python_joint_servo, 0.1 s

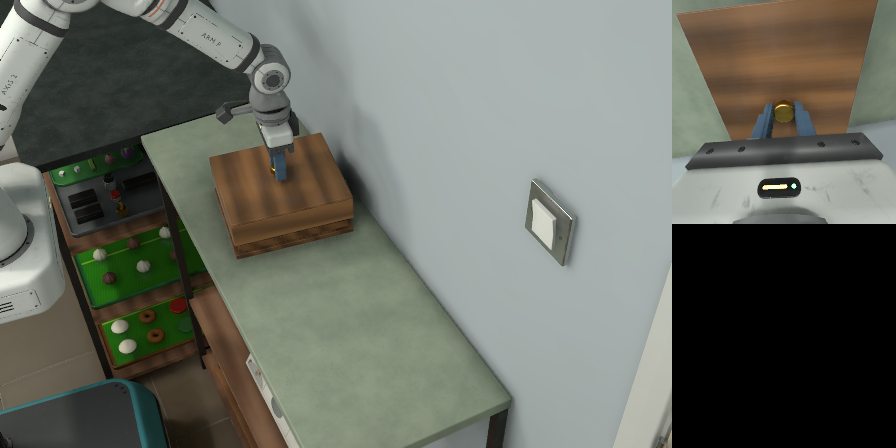R joints 0 35 101 0 43 2, 605 -1 114, 0 0 -100, 4 100 0, 29. Torso joints 544. Base. Camera 319 -1281 1186, 22 70 -68, 94 -33 -4
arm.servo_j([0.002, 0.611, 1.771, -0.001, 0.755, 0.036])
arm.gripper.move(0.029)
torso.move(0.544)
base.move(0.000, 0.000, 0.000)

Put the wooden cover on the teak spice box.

arm.servo_j([0.003, 0.636, 1.777, -0.001, 0.724, 0.035])
arm.gripper.move(0.017)
